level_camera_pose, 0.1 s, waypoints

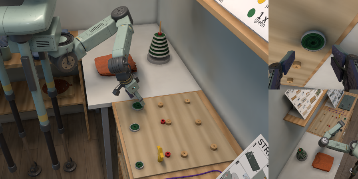R 16 864 1078, 35 91 22, -54 0 84, 74. Base. Camera 1728, 0 60 80, 100 0 0
R504716520535591522446500584074 B500500500

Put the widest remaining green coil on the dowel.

R504720520535591522447500584074
